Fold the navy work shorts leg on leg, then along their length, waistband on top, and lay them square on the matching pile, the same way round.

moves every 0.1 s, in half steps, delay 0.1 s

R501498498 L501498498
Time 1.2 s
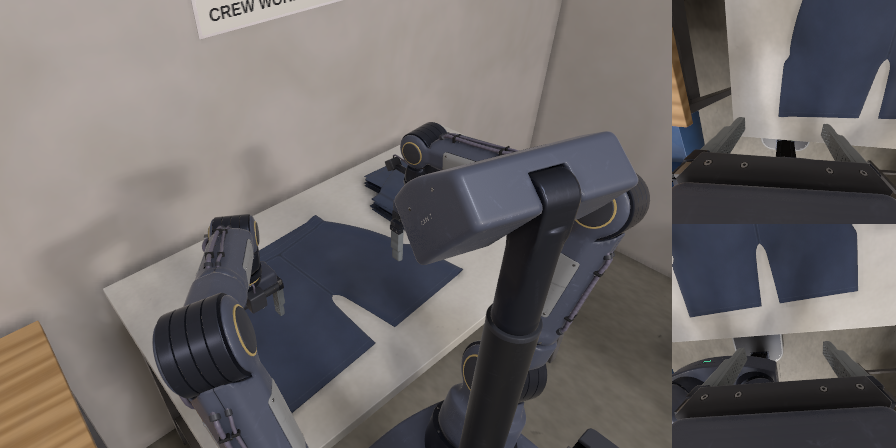C539 R537673448500600500577500564110e591608392 L454691411500600500577500564110e462610337

R501494498 L501494498
R499482498e500484500 L501482498e500484500
R499466498e500466500 L499466498e500466500
R499452498e500454500 L499452498e500454500
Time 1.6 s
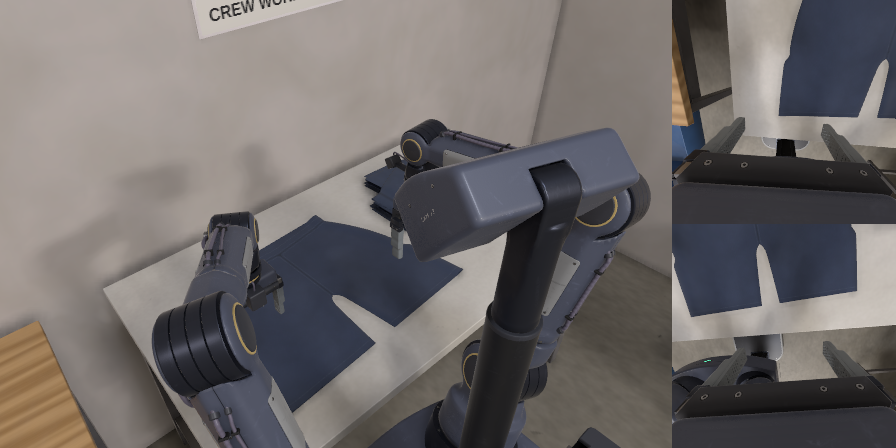C539 R537671449500600500577500564110e591607392 L454689411500600500577500564110e462609337

R501442498e500454500 L501444498e499454498
R501448498e500456500 L501448498e499456498
R501452498e500458500 L499452498e500456500
R499458498e501456502 L499456498e501456502
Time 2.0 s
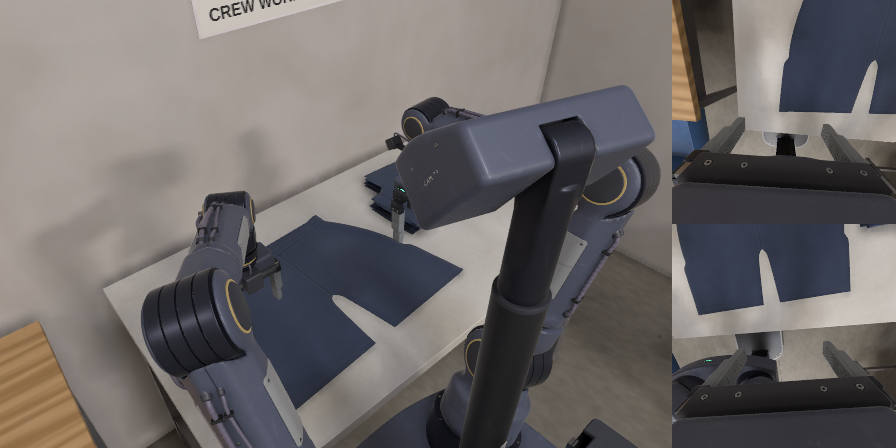C539 R537660448500600500577500564110e591598392 L454678411500600500577500564110e462599336

R499454498e501456502 L501456498e501456502
R501456496e500456500 L501456498e500456500
R501458496e500456500 L501458498e501458502
R501468498e499456502 L499466498e499458504
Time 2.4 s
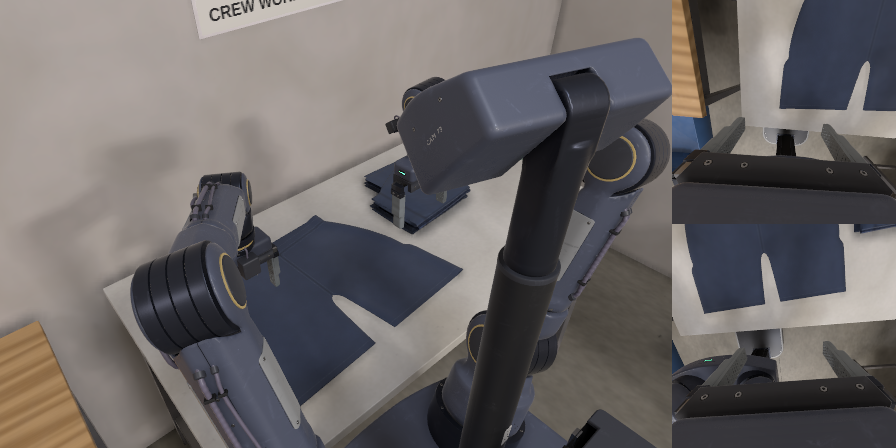C539 R537651448500600500577500564110e591589392 L454669411500600500577500564110e462590337

R499482498e499470502 L499482498e499472504
hold
hold
hold
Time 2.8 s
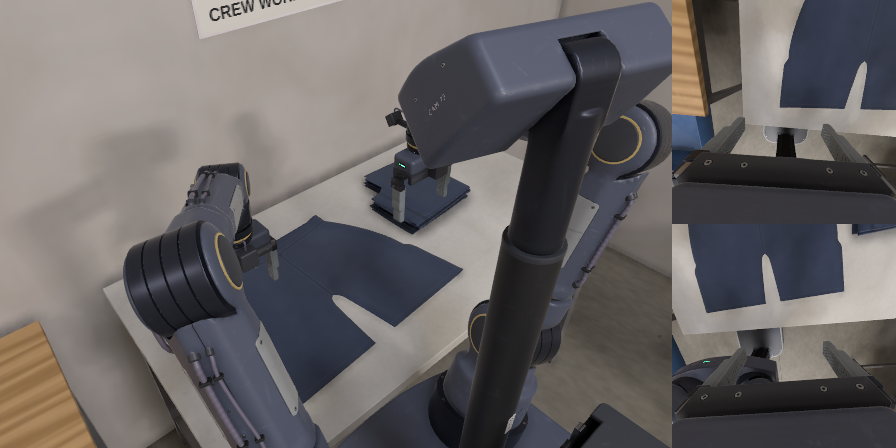C539 R537648448500600500577500564110e591582393 L454666412500600500577500564110e462584337

R501496498
L501498498
B501496500
B504488500
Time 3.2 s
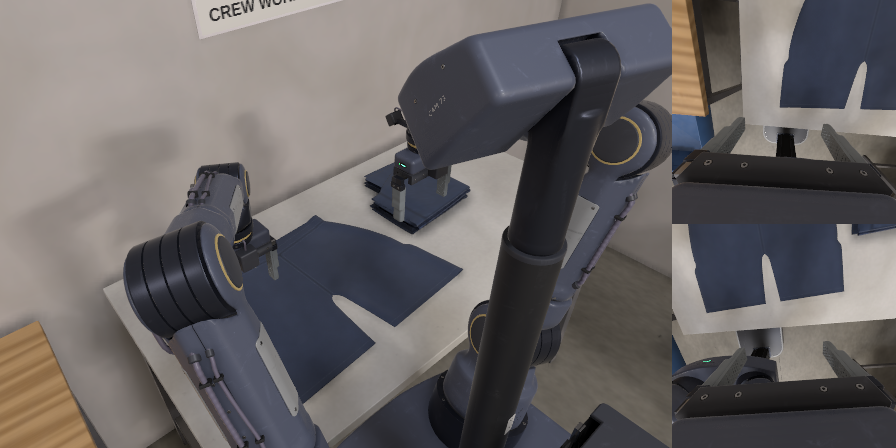C539 R537648448500600500577500564110e591583392 L454666412500600500577500564110e462585337

B508478500
B512469500
B515459500
B518451499
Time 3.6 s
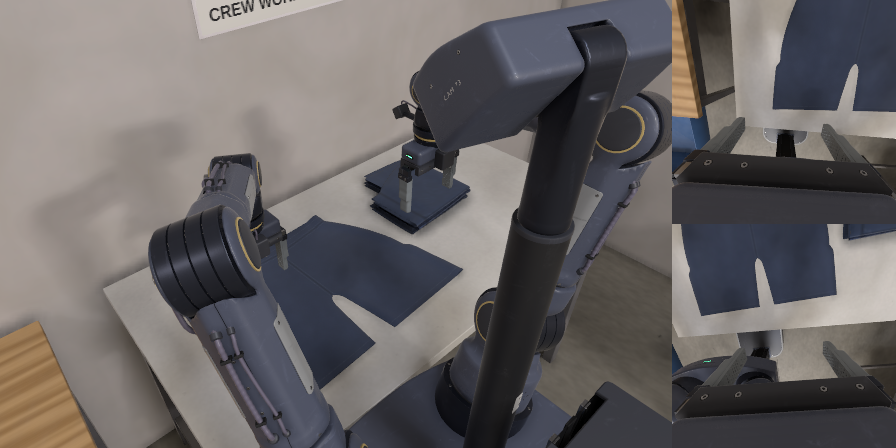C539 R542648457500600500577500564110e595583400 L459666420500600500577500564110e466585344

B520444499
B523438499
B524434500
B524433500
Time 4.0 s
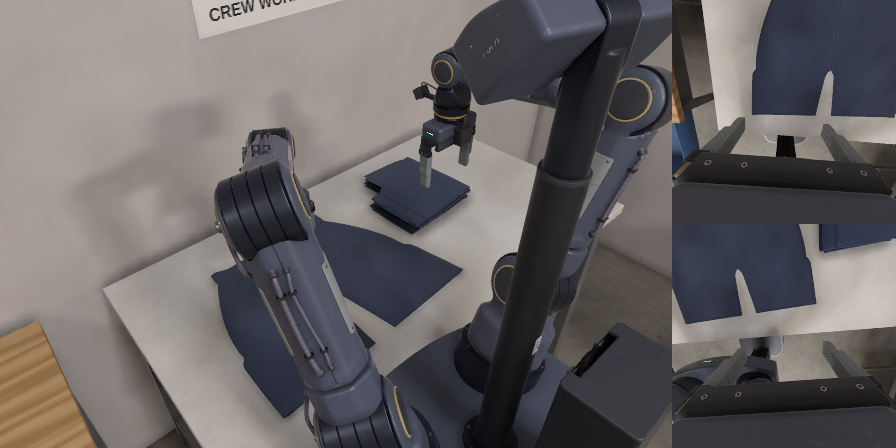C539 R555648479500600500577500564110e607583420 L471666442500600500577500564110e478585365

B525430500
B525432499
B523436499
B522440499
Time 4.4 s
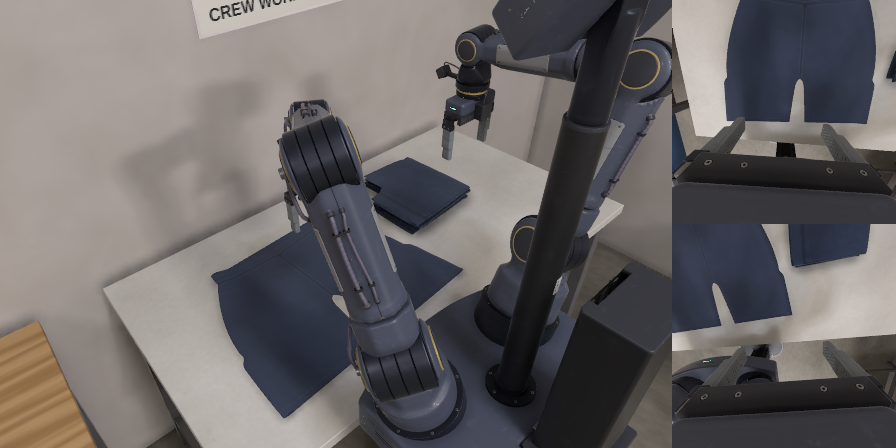C539 R570648505500600500577500564110e622583445 L487666468500600500577500564110e493585390

B520445500
B517453500
B514460500
B511470499
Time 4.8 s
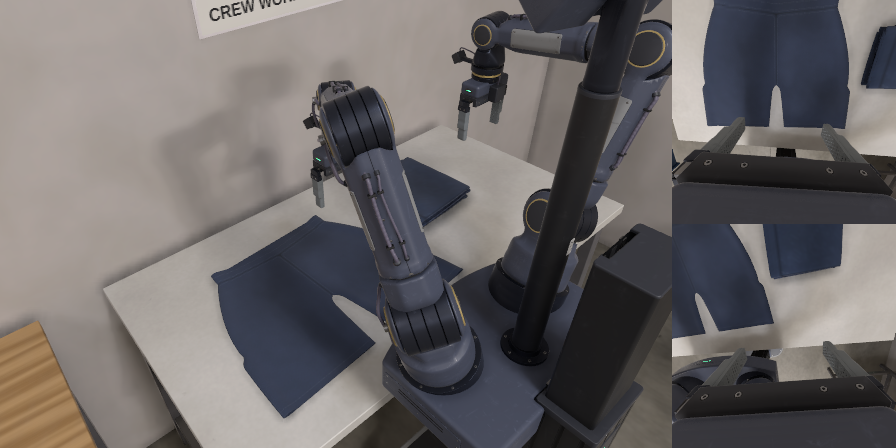C539 R582648524500600499577500564110e635583466 L498666488500600500577500564110e505585411

B508479500
hold
hold
hold
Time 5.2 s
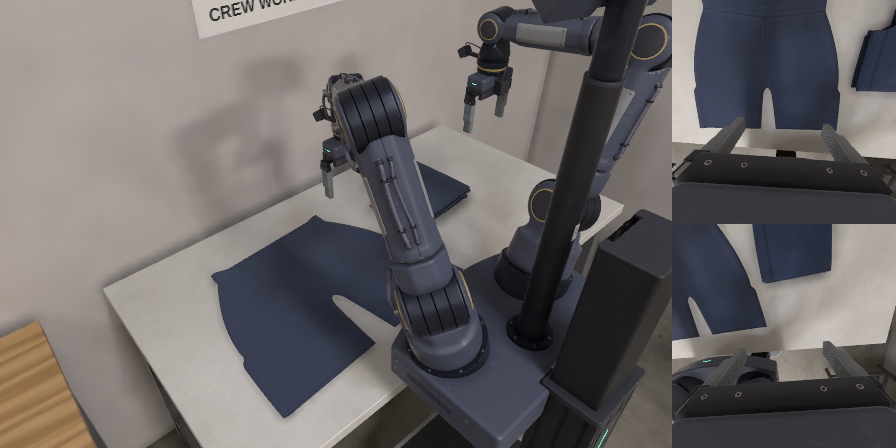C539 R585648531500600500577500564110e639583474 L502666494500600500577500564110e510585419

hold
hold
hold
hold
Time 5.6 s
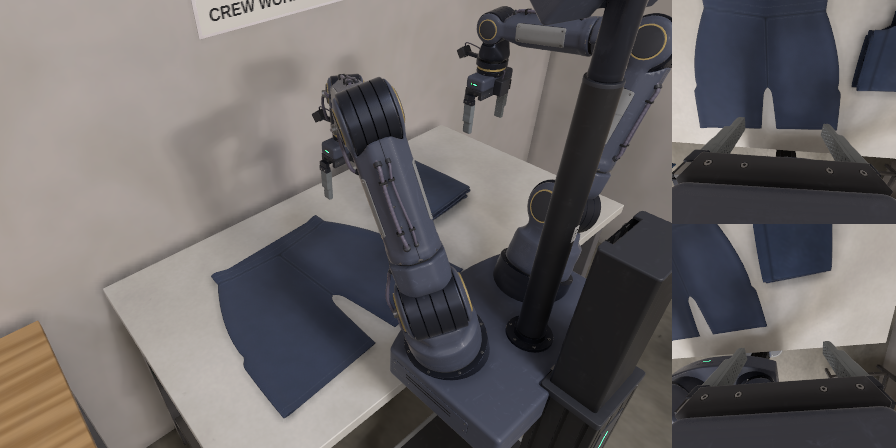C539 R585648530500600500577500564110e639583474 L502666494500600500577500564110e510585419

hold
B500502503
B500509513
B499520529
B499533546
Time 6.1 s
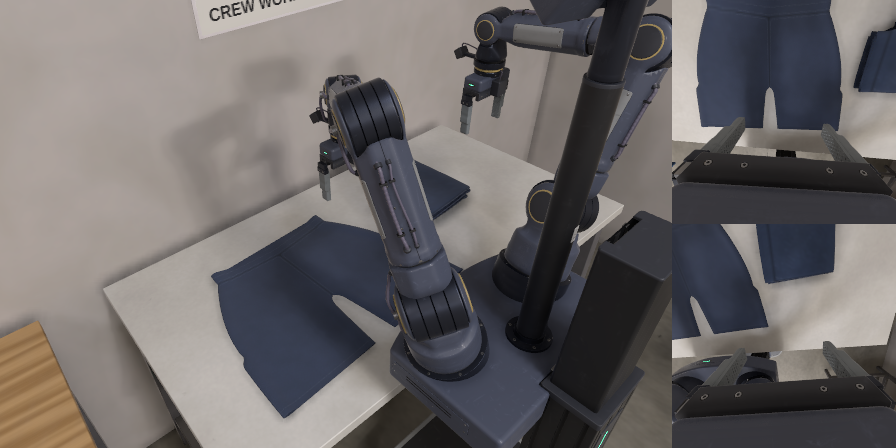C539 R582648530500600499576501565110e638583474 L499666491500600499576501565110e509585418

B498542558
B497549568
B496552573
B497549570
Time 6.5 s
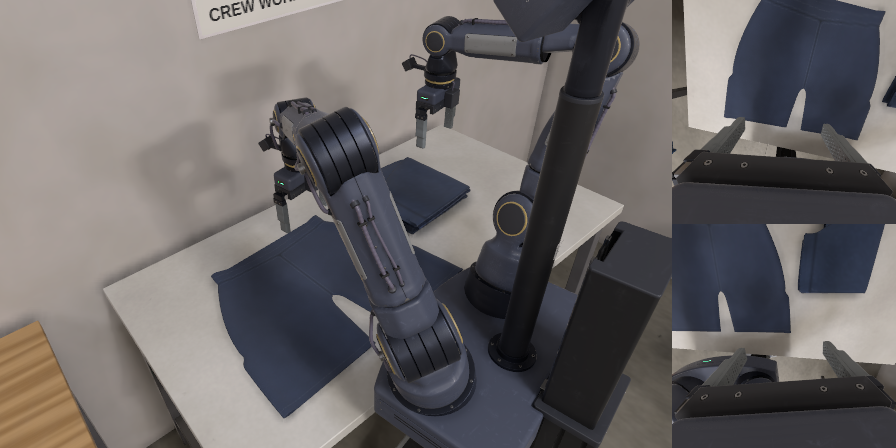C539 R549648514500600500563500577110e617583470 L475666462500600500563500577110e499585394

B497546566
B498539556
B499529541
B500517524
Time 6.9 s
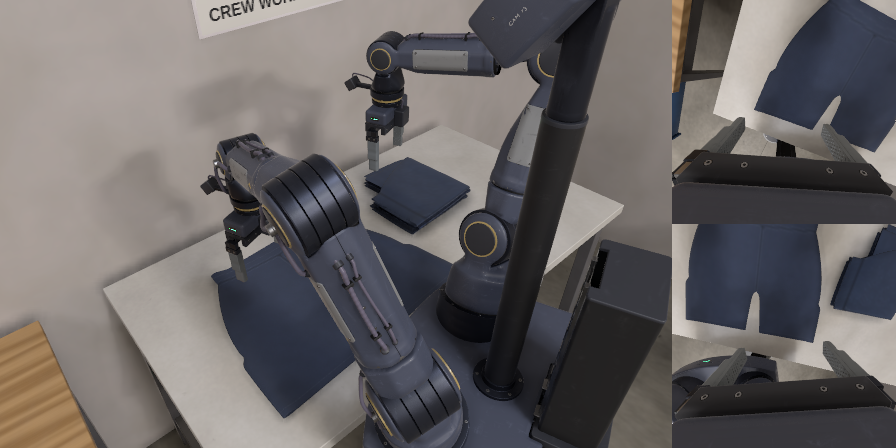C539 R521648494500600500549500587110e594583462 L456666430500600500549500587110e492585366

hold
hold
hold
hold
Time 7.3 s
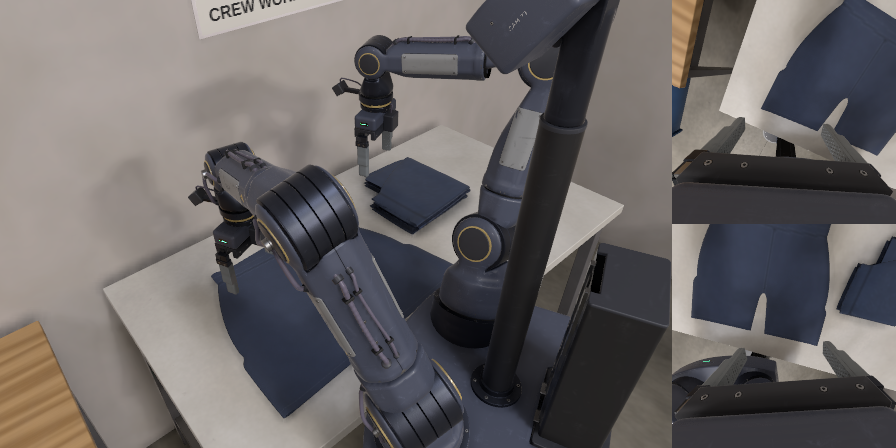C539 R517648492500600500547500588110e589583460 L455666426500600500547500588110e491585360

hold
R487510499501502502500 L503508495500502500500
R473520501502502501495 L505516495499502498495
R461530502502504501500 L506522492499504498500
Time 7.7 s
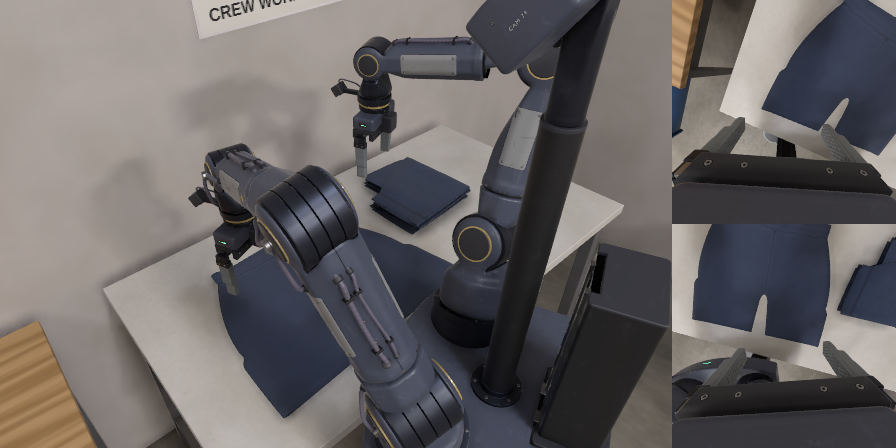C539 R516650491499600500548500588110e588583461 L455667425500600500548500588110e491585360

R457532501503504503492 L505524488497504497492
R453536503503504503500 L506526486497504497500
R451536503503504503488 L507530488497504497489
R445540505504504505500 L507532488499504498500
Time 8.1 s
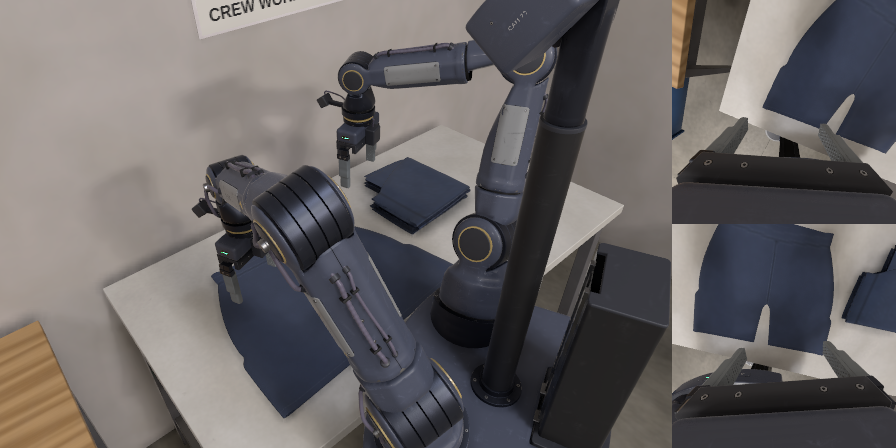C539 R506657492498600502550499587110e582583467 L456673423503600498550500587098e489585361

R441544506504504505486 L507534488497506497496
R439546504504506505500 L508534485497506497500
R437546505504506505496 L508538485497506497495
R433550506504506507500 L508540483499506496500
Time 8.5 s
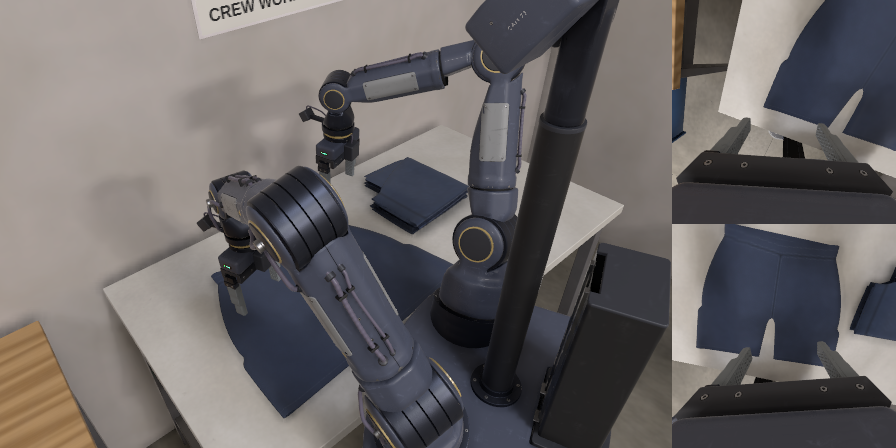C539 R494666494495600504553499585090e572585474 L457680421505600496553501585090e488586362

R431552505504506507495 L508540483497506497496
R429552505504506505500 L508540483497506497500
R429552507505506505495 L508540483497506497495
R429554507506506507500 L508540483497506497500
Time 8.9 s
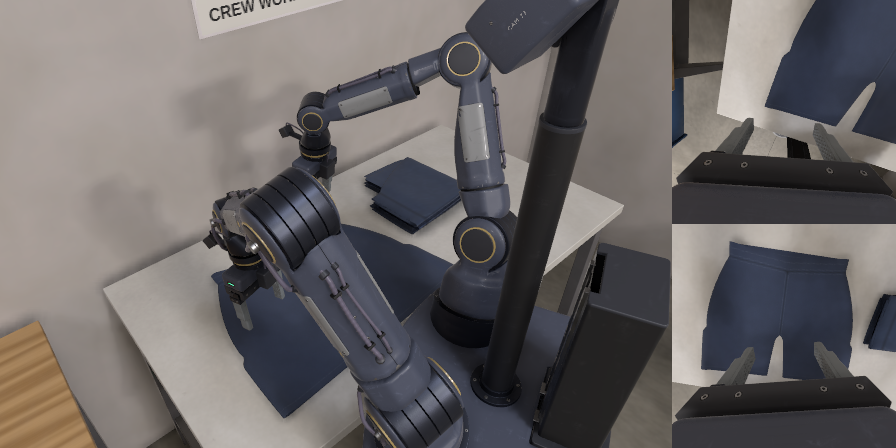C539 R479677495492599507557499582080e559590481 L458688418507600494557501582081e486587363

R427556506504506507496 L510542483497506497495
R427554506504506507500 L508542483496506495500
R425554506506508507495 L508544483496506495496
R427554508506508507500 L508544483497508497500
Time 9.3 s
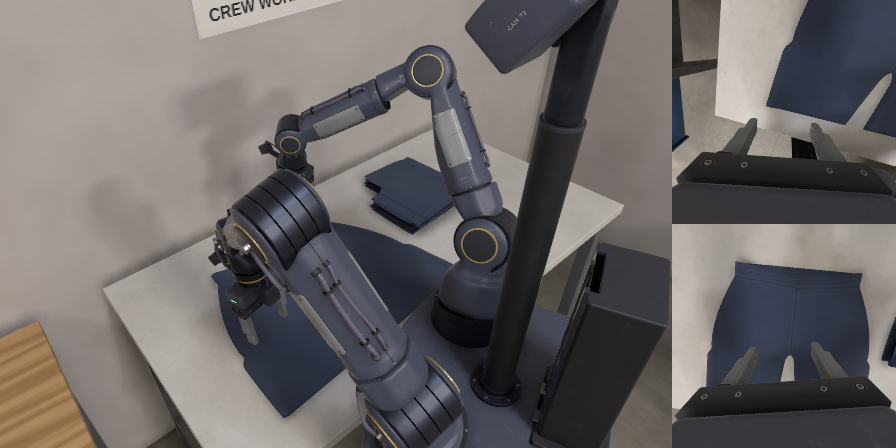C539 R464689496489599510560499580071e544596485 L460697415510599491560501580071e483589366

R427554508504506505495 L510542483497508497495
R427556508504506505500 L510542483497506497500
R427554506506506507496e433554504 L508540485497506497496
R429552505506506507500 L508542483497506497500
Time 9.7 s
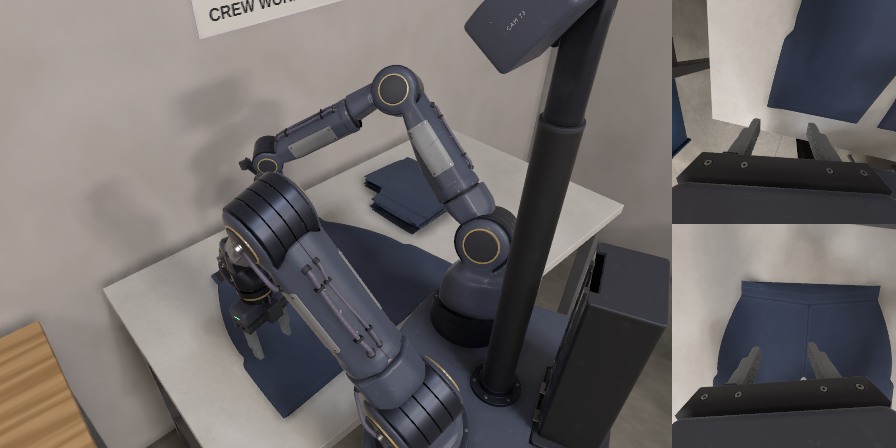C539 R449700498486598513564499577062e528605486 L461706412512599488564501577062e479592369

R431550506504506507496 L508540483499506496496
R434550508504506505500 L508540483499506496500
R436550507504506505496 L508538485497506497496
R438544507504506505500 L507536488497506497500
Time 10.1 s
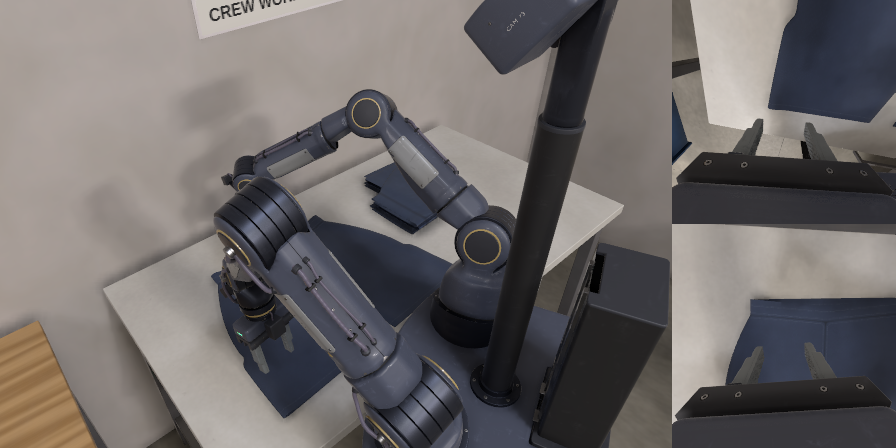C539 R434711499484597517568499574054e516617486 L463715409514598486568500574054e475596372

R441542506504506505497 L507534488497506497497
R445540505505504505500 L507530488497504497500
R449540504504504505497 L507530488497504497497
R451536503504504505500 L505528488499504498500
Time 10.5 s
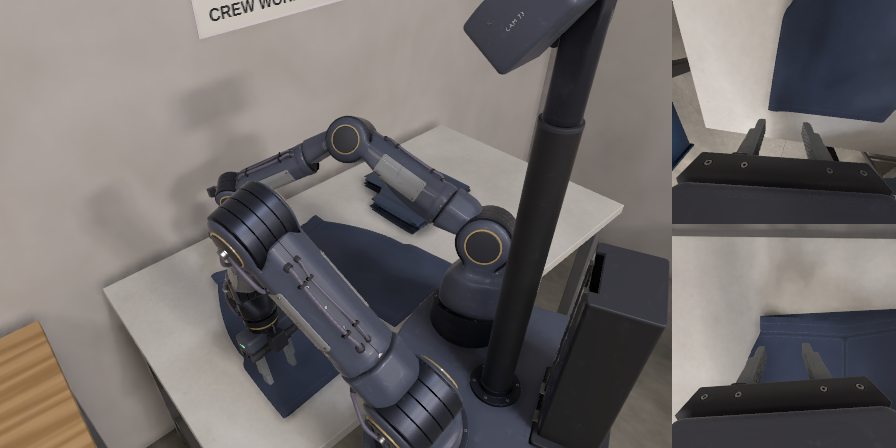C539 R422720501481596520570499571048e505629483 L464722407516597483570500571048e472600376

R455532504504504505500 L506526490499504498500
R459528503503504503500 L506522492499504498500
R468524505503504503500 L506518492498504499500
R482516501 L505512495
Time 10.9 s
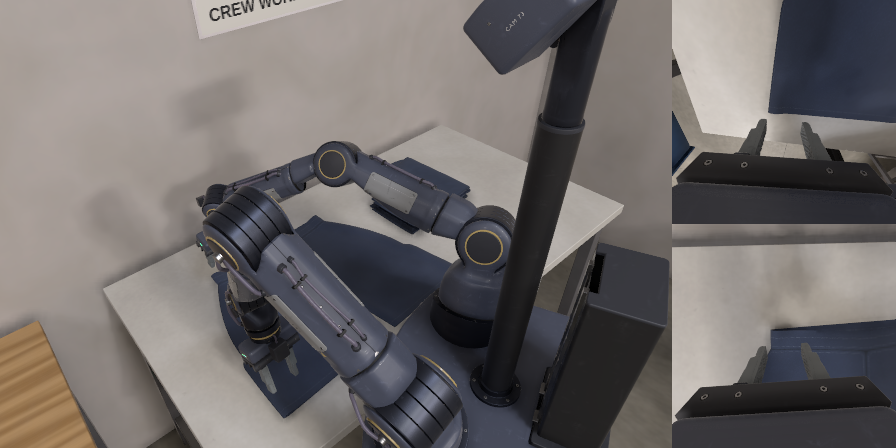C539 R413727501480595522573499569048e498641479 L465727405518597482572500569049e469603378

R494504500501500502497 L501504498500500500497
R502498499501500502497
hold
R502498499500500500500 L502498499
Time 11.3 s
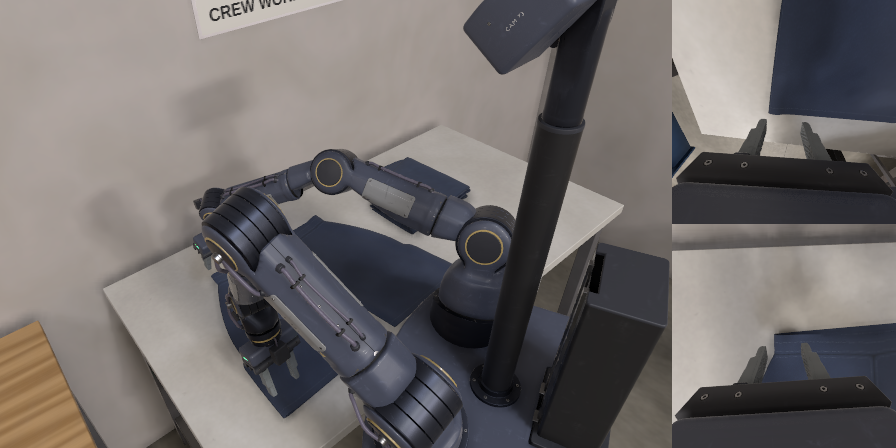C539 R411729502479595523573500568048e496645477 L465729405518597482573500569048e469604379

R502498499500498500497
hold
R504498499500500500500
hold
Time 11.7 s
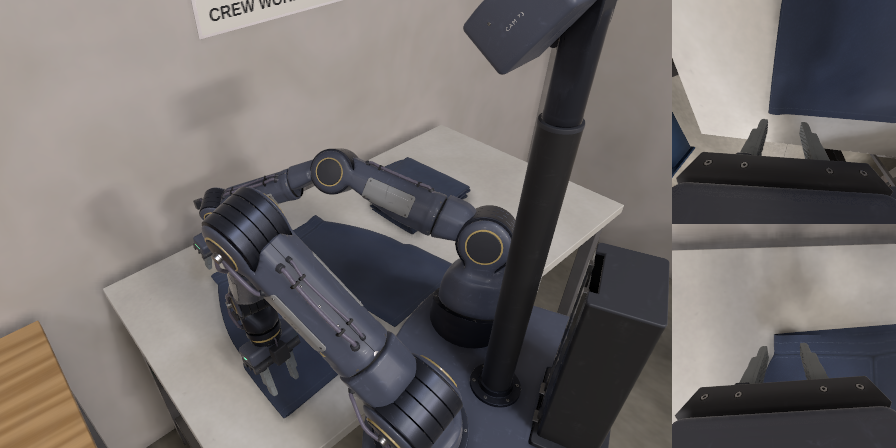C539 R411729502479595523573500569045e496644478 L465728405518597482573500569046e469604379

hold
hold
hold
R501496498
L504498499
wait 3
R506508498 L500510500
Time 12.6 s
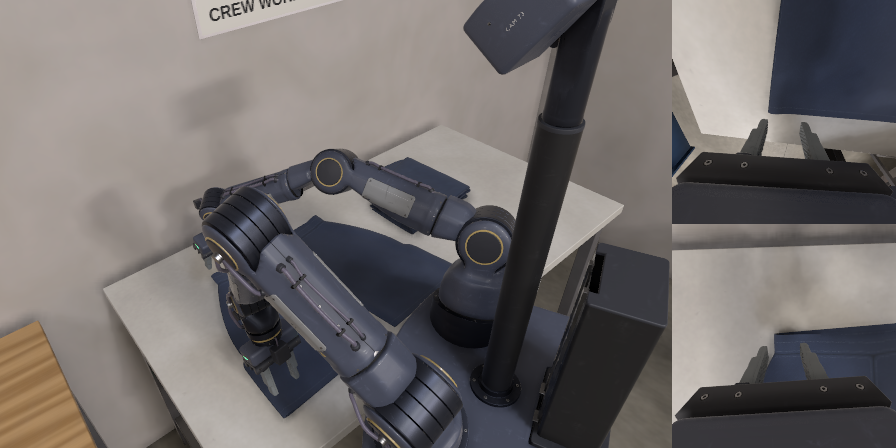C539 R411728502479595523573500569045e496644477 L465728405518597482573500569046e469604379

R508520500 L500522500
R513532501 L502532501
R513536503 L503536503
R513536503 L503538503
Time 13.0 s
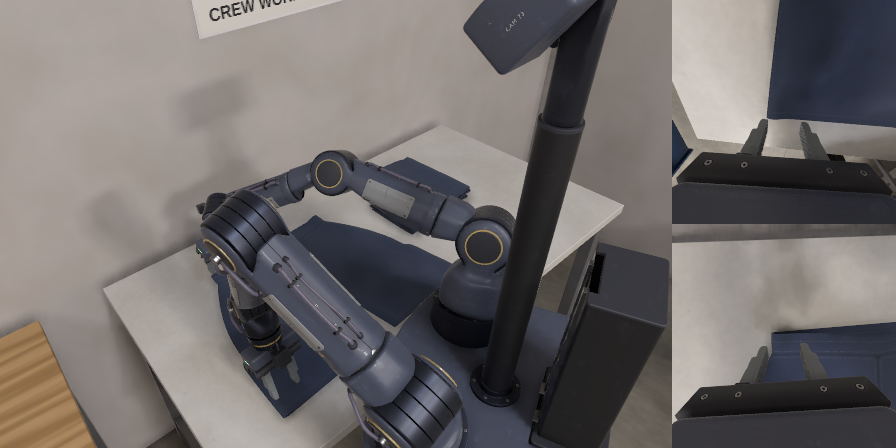C539 R412733502479595523573500569045e496645478 L465733405518597482573500569046e467606381

R511536501 L501536504
R510532499 L501532504
R510526499 L502526501500500500500
R508514500 L502516499
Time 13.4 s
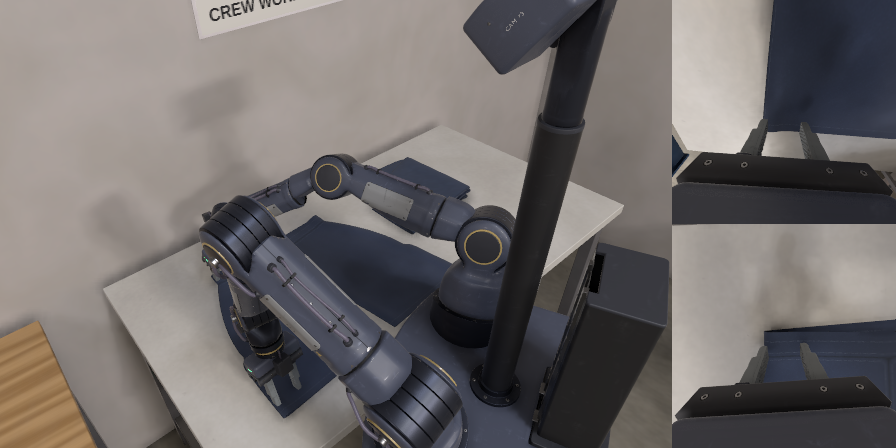C539 R414741502479595522573500569045e496648479 L465741406518597481573500569046e465612386

hold
R502498499
L502498499
hold
R502502499 L502502499
R500504500 L502504499
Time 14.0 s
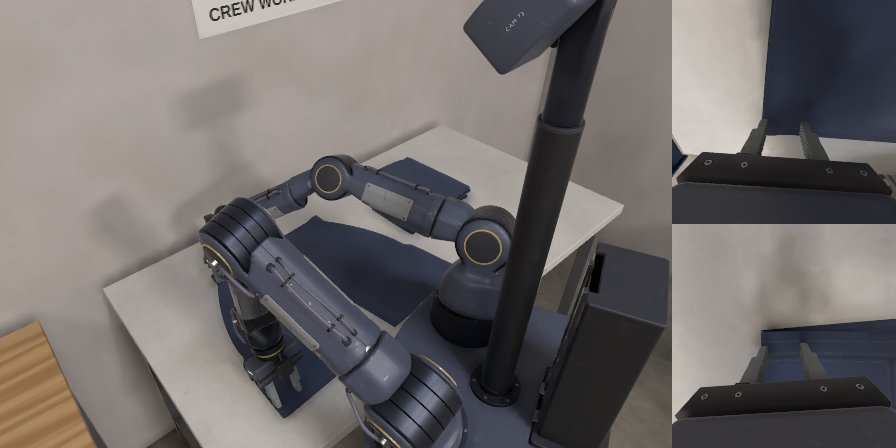C539 R415742502479595523573500569045e496649479 L465742406518597481573500569046e464613387

R500506500 L503506497
R500504500 L503504497
R500504500 L503504497
R501504502 L501506498
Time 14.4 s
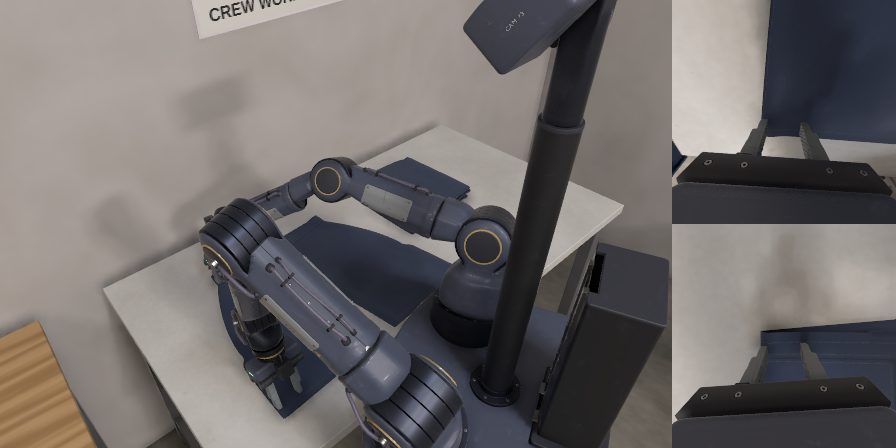C539 R414743503479595522573500569045e496651479 L465743406518597481573500569046e464614387

R502506501 L501506498
R501506502 L503504497
R500506500 L504504499
R500506500 L504504499
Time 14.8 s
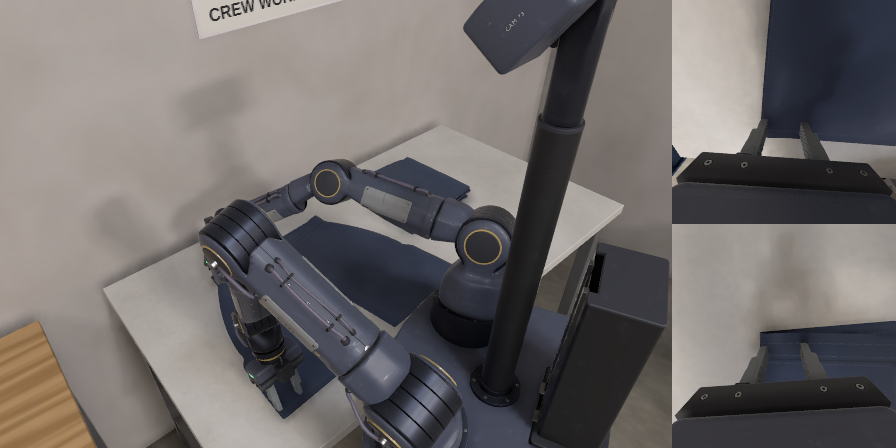C539 R414744503479595522573500569045e495652479 L465744405518597481573500569046e463615388

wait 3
L501502498
L501504498
hold
hold
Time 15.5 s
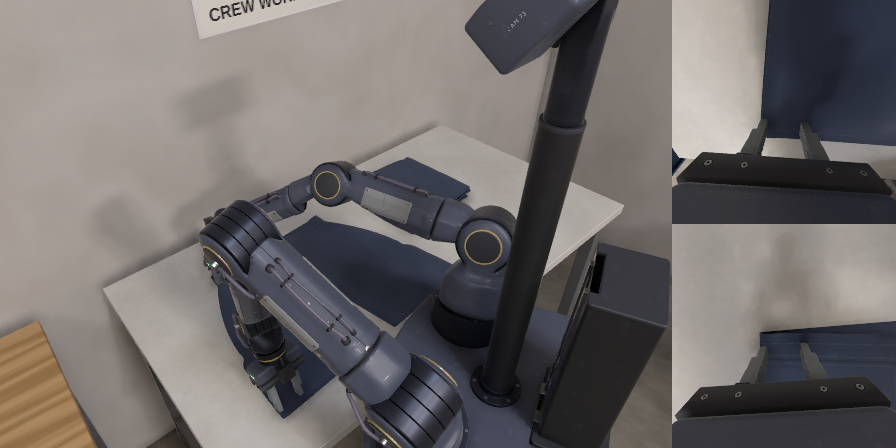C539 R414745503479595523573500569045e495653478 L466745405518597482573500569046e463615388

hold
hold
R502506499500500500496 L502504499498500501496
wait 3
L501504498
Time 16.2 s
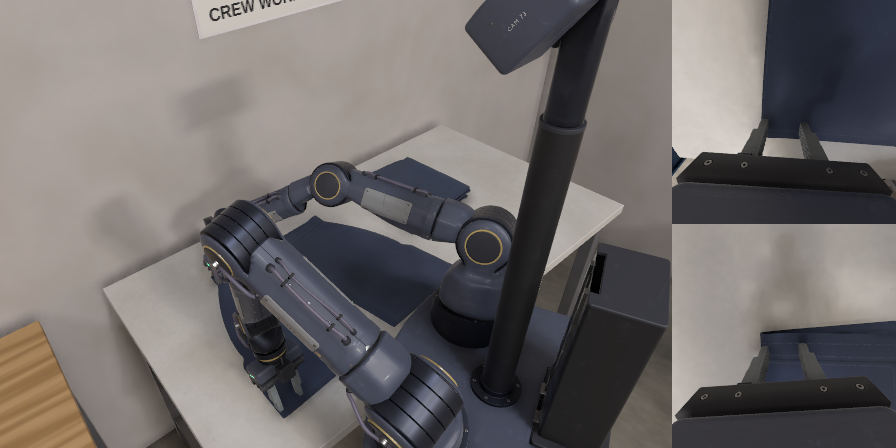C539 R414745503479595523573500569042e495653478 L466745406518597481573500569042e463616388

R502504499 L501504498500500500500
R504504499500500500495 L501504498500500500495
R504506501 L504504499
R507506502500500500495 L506504500500500500495
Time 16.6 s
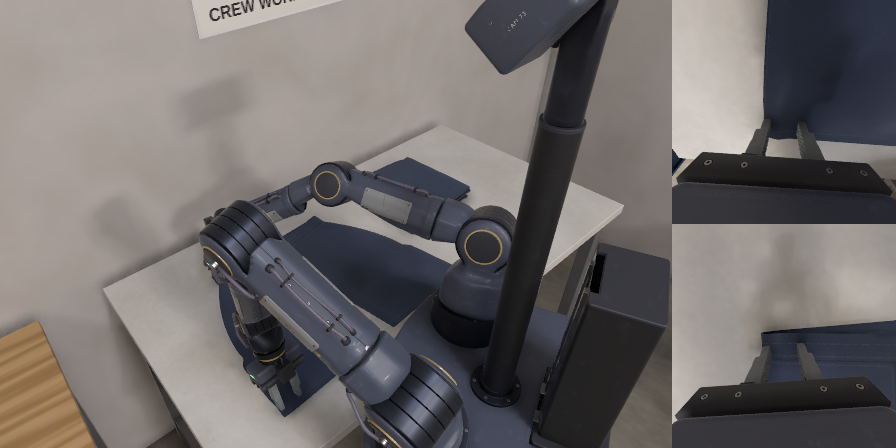C539 R414745503479595523573500569037e495653478 L466745406518597481573500569037e463616388

R507506504 L507504502
R507506504500500500495 L507504502500500500495
R509506504 L509504502
R509506504500500500495 L509504502498500501495
